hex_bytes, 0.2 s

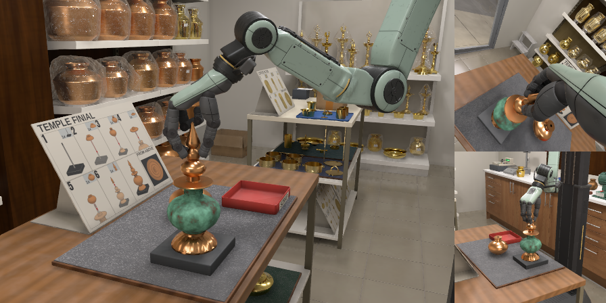R -69 225 853, 0 100 0, -100 0 7, 21, tips 20 35 149, 31 74 150, 8 75 150, -13 50 68. Camera 476, 0 26 97, 100 -1 0

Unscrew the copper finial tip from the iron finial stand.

8037FF8018108044B5F338008008008008008008008008008008187F7
